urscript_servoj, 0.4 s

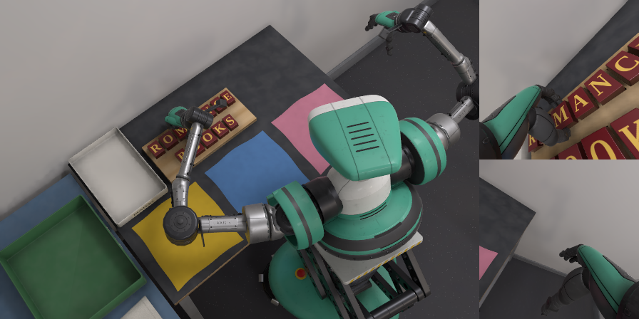R joints 73 77 -12 118 -100 100 -149, 495 -348 179, 0 0 -100, 100 0 0, 96, tips 15 -12 123, 21 106 124, 4 106 125, -13 107 122, -28 104 102. L joints 128 73 -101 114 61 -77 52, 588 342 35, -2 17 -99, -98 -21 -1, 49, tips 15 -15 124, 24 -79 126, 6 -79 126, -10 -43 56, -22 -42 51. Torso joints 89. Base. Camera -265 517 1520, 40 -18 -90, -47 -88 -4
servoj([1.2764, 1.3373, -0.2083, 2.0652, -1.7382, 1.7367, -2.6057]) # right
rq_move(0) # right
set_thumb([0.015, -0.012, 0.123]) # right
set_index([0.021, 0.106, 0.124]) # right
set_middle([0.004, 0.106, 0.125]) # right
set_ring([-0.013, 0.107, 0.122]) # right
set_little([-0.028, 0.104, 0.102]) # right
servoj([2.2367, 1.2764, -1.7687, 1.9873, 1.0685, -1.3430, 0.9159]) # left
rq_move(125) # left
set_thumb([0.015, -0.015, 0.124]) # left
set_index([0.024, -0.079, 0.126]) # left
set_middle([0.006, -0.079, 0.126]) # left
set_ring([-0.010, -0.043, 0.056]) # left
set_little([-0.022, -0.042, 0.051]) # left
set_torso([0.089])
set_base([0.000, 0.000, 0.0000])

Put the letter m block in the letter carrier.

servoj([1.2772, 1.3367, -0.2087, 2.0650, -1.7385, 1.7373, -2.6058]) # right
servoj([2.2364, 1.2767, -1.7689, 1.9877, 1.0672, -1.3425, 0.9165]) # left
rq_move(97) # left
set_thumb([0.014, -0.010, 0.124]) # left
set_index([0.024, -0.085, 0.126]) # left
set_middle([0.006, -0.083, 0.126]) # left
set_ring([-0.010, -0.041, 0.060]) # left
set_little([-0.021, -0.040, 0.055]) # left
set_base([0.000, 0.000, 0.0001])
